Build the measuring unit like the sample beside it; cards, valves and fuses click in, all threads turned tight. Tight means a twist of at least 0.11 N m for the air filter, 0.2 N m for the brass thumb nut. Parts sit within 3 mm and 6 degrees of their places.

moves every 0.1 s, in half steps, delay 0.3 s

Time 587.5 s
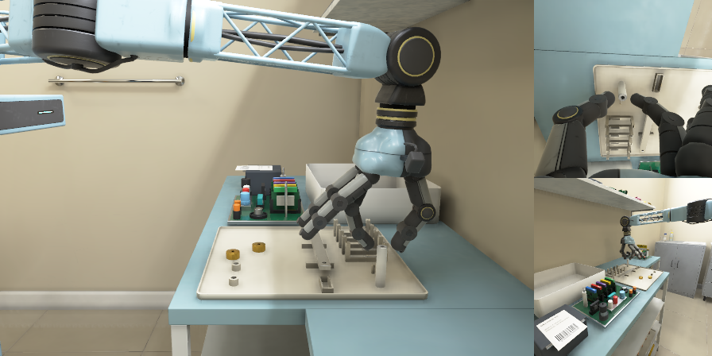C511 R544561419495600500400495501026t500474676i530625657m500523678r470625657e433479413

hold
R500500500
Rt500501500m500498500
Rt500505500m500495500
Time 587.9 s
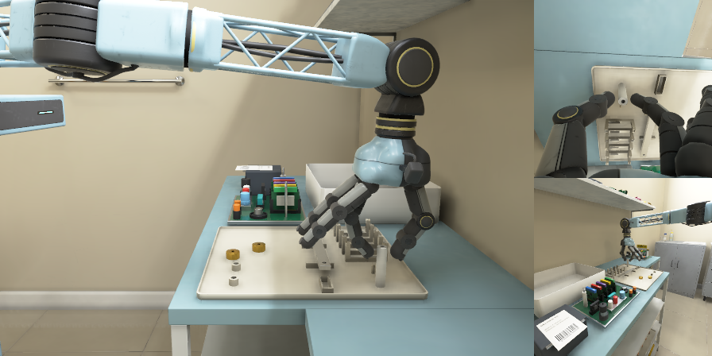C511 R544563419495600500400495501026t500474676i530625657m500523678r470625657e433482413

hold
Rt500505500m500495500
Rt500505500m500495500
Rt500505500m500495500
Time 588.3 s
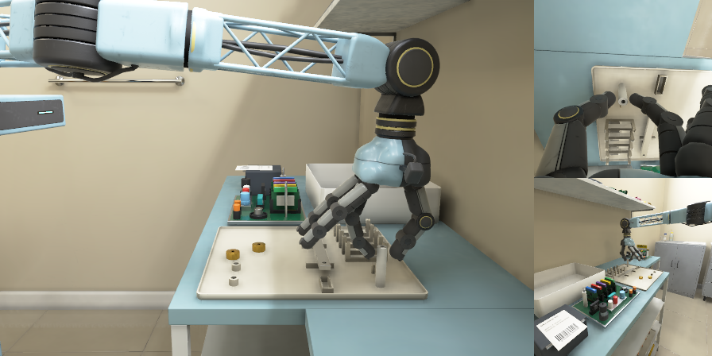C511 R544563419495600500400495501021t500476676i530625657m500520678r470625657e433482413

Rt500501500m500499500
Rt500505498i500497503m500491496r500497503
Rt500510496i500493506m500482492r500493506
Rt500514494i500493506m500477489r500493506
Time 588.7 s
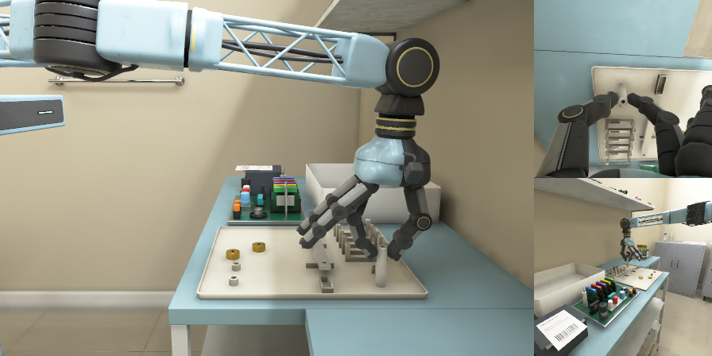C511 R544563419495600500400495501013t500481676i530625657m500517679r470625657e433482413

R500496500i500492506r500492506
R500484500t500515494i500492506m500478490r500492506
R500470500i500492506r500492506
R500462500i500492505r500492505
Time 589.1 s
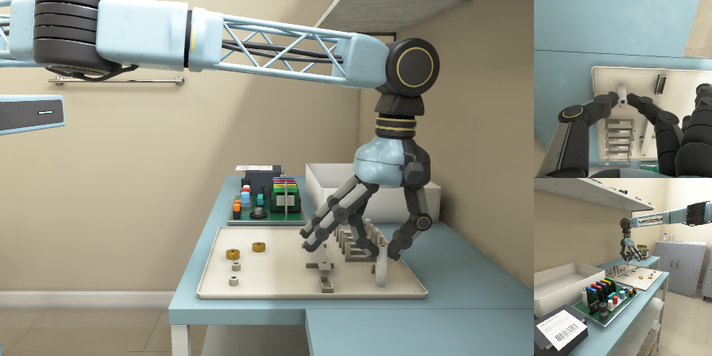C511 R544563419495600500400495501010t500481675i530618662m500515677r470618662e433482413

R498462502i500492505r500492505
R493466514i500492505r500492505
R488468527i500492505r500492505
R482470545500500502500
